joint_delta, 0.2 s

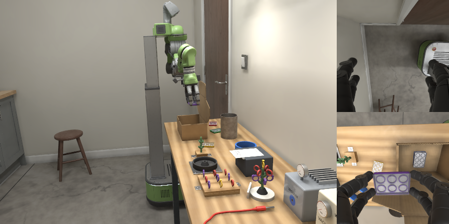R joints 92 41 46 25 130 142 -57, 80 -787 1018, 8 -5 -100, -2 100 -5, 65, tips 18 -43 146, 18 39 146, -18 39 146, -18 -42 147. L joints 70 -10 70 54 117 151 137, 226 598 906, 0 0 -100, 0 -100 0, 126, tips 18 74 147, 18 -74 147, -18 -74 147, -18 74 147. Torso joints 698. Base. Camera -144 -2158 1315, 7 97 -24, 100 -8 -5

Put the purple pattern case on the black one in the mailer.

R509354613535471540462485t500507499i500485497m500485497r500519497 L500500500499500501500500 B500500500
